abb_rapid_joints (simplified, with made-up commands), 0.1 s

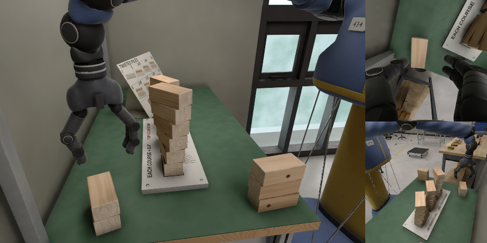R joints 104 -2 -125 50 -71 33 -46, 987 39 190, -2 -1 -100, -99 -17 2, 86, tips 0 -55 177, 15 53 179, -15 53 178. Torso joints 645. Base. Camera 961 539 486, -29 -86 -43, -95 32 0
MoveAbsJ [103.6,-2.0,-125.4,50.3,-70.9,33.2,-46.4], v10, fine, tool0;
g_MoveTo 85.6;
Set_thumb [0.0,-55.0,176.9];
Set_index [15.2,53.1,178.5];
Set_middle [-15.2,53.2,178.3];
Set_torso [644.8];
Set_base [0.0,0.0,0.0];

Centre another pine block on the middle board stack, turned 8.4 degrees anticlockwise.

MoveAbsJ [100.5,-4.6,-126.7,44.5,-69.8,33.1,-46.1], v300, fine, tool0;
g_MoveTo 85.9;
Set_thumb [0.0,-55.2,176.9];
Set_index [15.2,53.4,178.5];
Set_middle [-15.2,53.5,178.3];
